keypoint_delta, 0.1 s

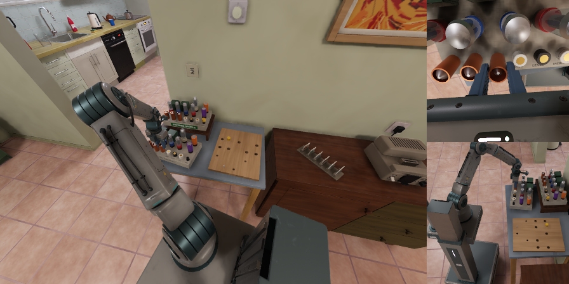R -302 670 595, 0 100 -1, 94 0 -35, 27. Base. Head -67 47. Camera 773, 0 73 68, 100 0 0

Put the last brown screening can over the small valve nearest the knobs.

R500509500525500491475500509 B500500500 E500500
